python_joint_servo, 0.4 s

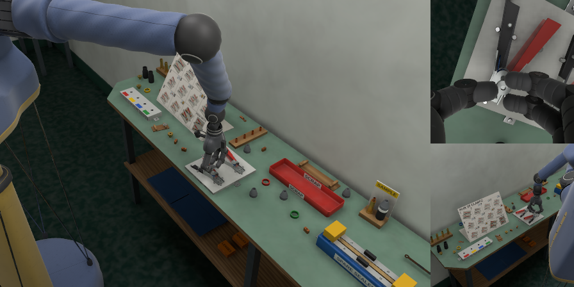R joints 64 104 -113 107 -42 -7 108, 255 -793 65, 0 0 -100, 94 -34 0, 6, tips 0 -16 159, 15 12 160, -15 12 161. Torso joints 910. Base. Camera -939 -1015 1163, 77 14 -63, 20 -98 2
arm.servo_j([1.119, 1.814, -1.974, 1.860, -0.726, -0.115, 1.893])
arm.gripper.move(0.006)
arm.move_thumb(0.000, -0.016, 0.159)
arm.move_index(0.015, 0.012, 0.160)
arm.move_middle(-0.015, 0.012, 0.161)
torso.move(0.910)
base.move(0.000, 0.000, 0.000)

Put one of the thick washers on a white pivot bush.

arm.servo_j([1.138, 1.798, -2.014, 1.845, -0.702, -0.117, 1.896])
arm.gripper.move(0.000)
arm.move_thumb(0.000, -0.012, 0.157)
arm.move_index(0.015, 0.010, 0.159)
arm.move_middle(-0.015, 0.009, 0.159)
torso.move(0.913)
base.move(0.000, 0.000, -0.001)
